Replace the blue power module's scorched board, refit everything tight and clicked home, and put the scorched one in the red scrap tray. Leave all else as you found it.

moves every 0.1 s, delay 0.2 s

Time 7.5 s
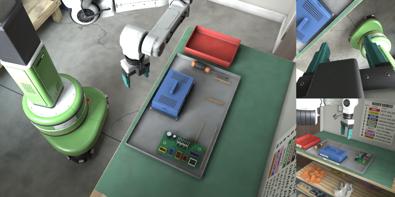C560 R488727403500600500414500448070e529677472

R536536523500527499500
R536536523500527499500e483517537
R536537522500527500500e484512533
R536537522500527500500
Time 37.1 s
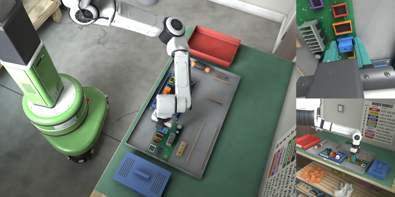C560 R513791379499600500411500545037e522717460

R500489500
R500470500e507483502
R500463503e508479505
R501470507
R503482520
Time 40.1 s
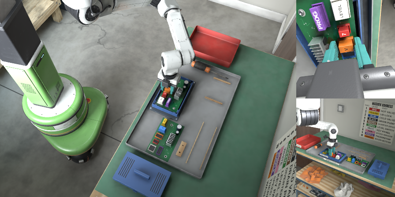C560 R521786429500600500410500544037e509708508

hold
hold
hold
hold
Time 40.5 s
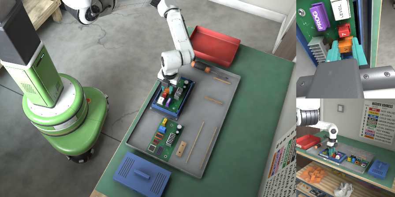C560 R521786429500600500410500544027e509708508

R500482499
R500467498
R498468493
R496481484
R494491468
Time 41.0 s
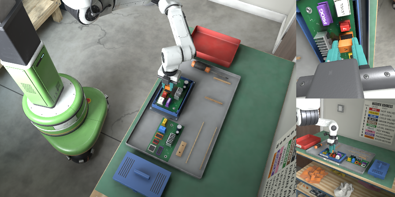C560 R521778428500600500410500544027e510705509

R491497455e523504458
R489500448500501500500
R489500448
R490499448
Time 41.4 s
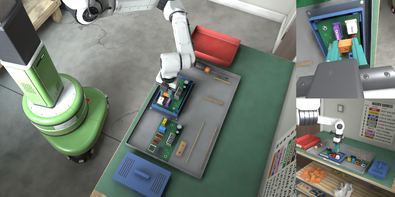C560 R518774413500600500410500544027e517704498

R490499448
R489500447499500500500e510503447
R489501448
R491502454
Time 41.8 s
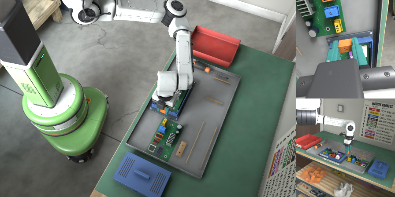C560 R514774391500600500410499544027e524708476

R492505462
R495514475499500500500
R497524488
R499531496
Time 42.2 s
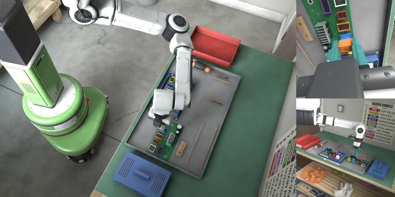C560 R510776373499600500410500544027e525709456

R500530499500500500500e495512498
R500519500
hold
hold
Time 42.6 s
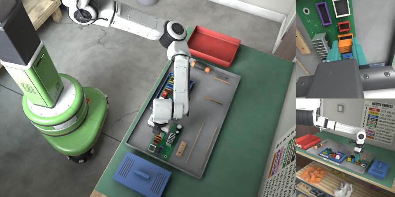C560 R510788371499600500410499545027e523715452

R500500501
hold
hold
R499500500
R499502500
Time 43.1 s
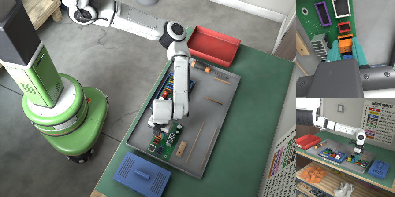C560 R510789371499600499411499545027e523716452

R500506500
R500508500
R500506500
hold
hold
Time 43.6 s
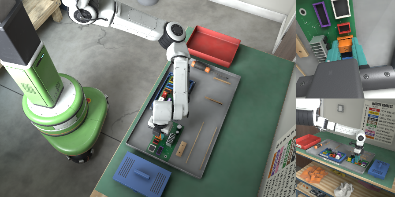C560 R510791372499600500411499545027e522717452

R500499500500500499514
R500499500500500499510
R499500500500500500500
R500500500
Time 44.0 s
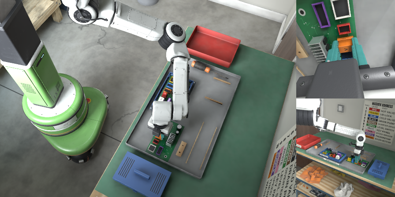C560 R510791372500600500410500545027e522717452

hold
hold
R500496500
R500480500
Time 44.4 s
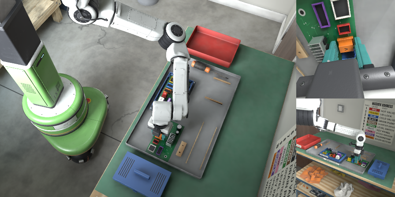C560 R510792371499600500410500545037e522717452

R500464501
R500465505
R501476512500500500490e506486512
R504487530e504489531
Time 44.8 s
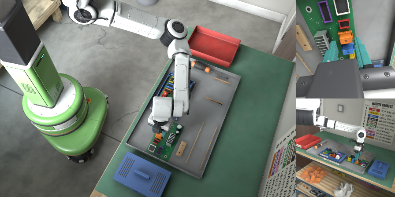C560 R510782372500600499411500545037e524714453

R507494548
R508498557
R508500558
R509500559501500500500e488492558
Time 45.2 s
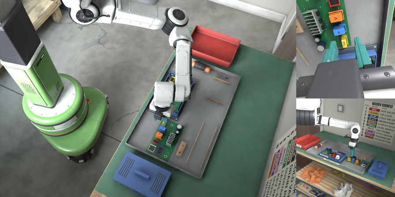C560 R512777387500600499410500545036e525709465

R509499559e484490557
R508501556e481490553
R507503549
R505507531
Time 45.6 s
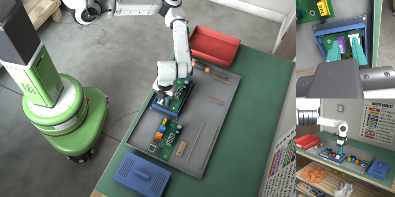C560 R516777411500600499410500545027e520707490

R501510513
R500508502
hold
hold
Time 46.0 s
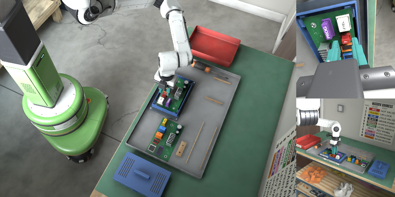C560 R517780422500600499411500545027e513706504

hold
R500504500
R500508500
R500512500
R500513500
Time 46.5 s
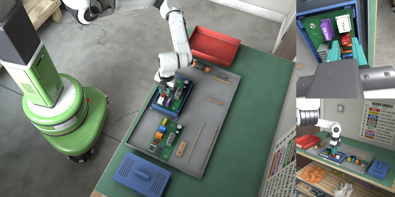C560 R517782422500600500410500545027e513706503

R500509500
hold
hold
R500500500500500500473
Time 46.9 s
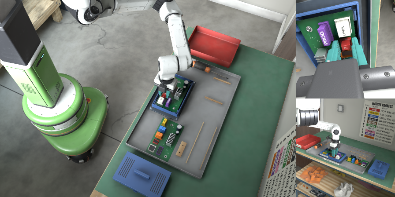C560 R517786422500600500410500544027e513709503

hold
hold
hold
hold
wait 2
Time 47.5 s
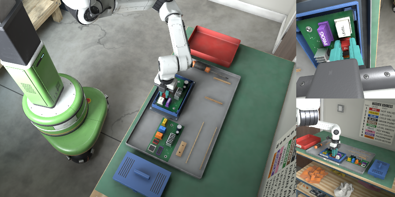C560 R517786422500600500410500545018e512709503

hold
R500482499
R500466497
R498468492
R496481483
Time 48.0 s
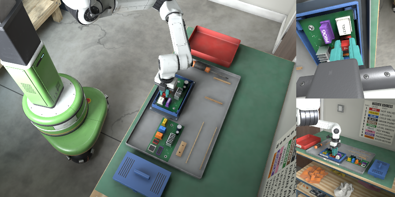C560 R517781422500600500410500544017e513708503

R493492468e517499468
R490497454e521502453
R489500447e519507446
R489500446e515508445
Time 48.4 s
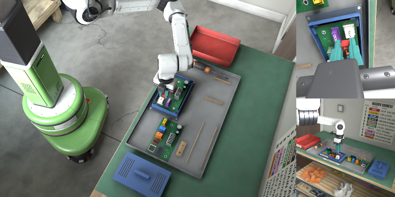C560 R515774412500600500410500544017e518704496

R489500446
R489499447
R489499447499501500500
R490500448
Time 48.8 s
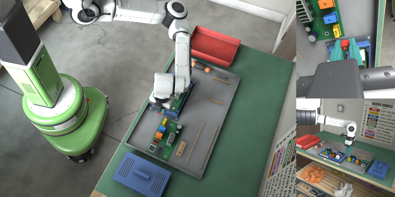C560 R511774389499600500410499545017e525707473

R491503455e499501455
R493506465
R496515479
R498525489
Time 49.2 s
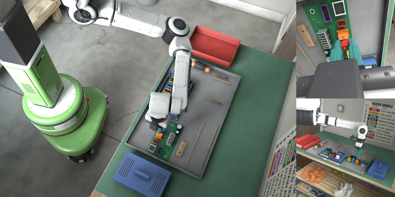C560 R507775369499600500411499545017e525709451

R499531497
R499530500
R500519500
R500507500
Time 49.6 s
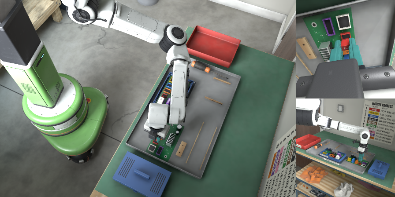C560 R506786365499600500411500545017e523714445

hold
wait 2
R500500500
R500502500500500499500
R500505500
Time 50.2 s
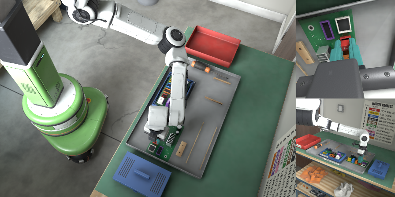C560 R506789365499600499411500545017e522717445

R500507500
R500505501
hold
hold
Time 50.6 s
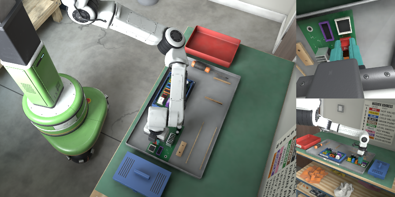C560 R506791365500600499411501545017e521717445

hold
R500500500500500500514
R500500500500500500510
hold
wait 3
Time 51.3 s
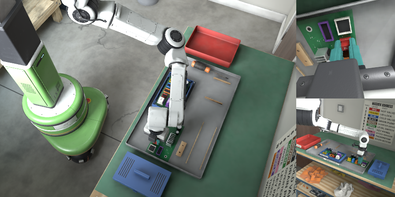C560 R506792365500600499411501545021e521718445

R500489500e504491498
R500471500
R500463502
R500470507
